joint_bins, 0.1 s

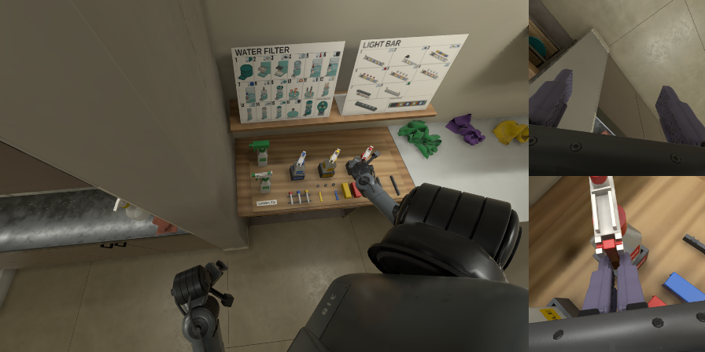R joints -32 19 31 78 15 -39 -122, 134 -741 1012, 6 -71 -70, -100 -8 0, 9. L joints -10 7 -30 120 2 -107 29, 310 87 1147, 0 0 -100, 0 100 0, 94. Torso joints 774. Base. Head -50 65. Camera 200 -48 1886, 28 -33 -90, -77 -64 0

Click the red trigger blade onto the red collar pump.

127 128 129 131 130 127 128 1 128 128 128 128 128 128 128 255 128 128 128 128 128 128
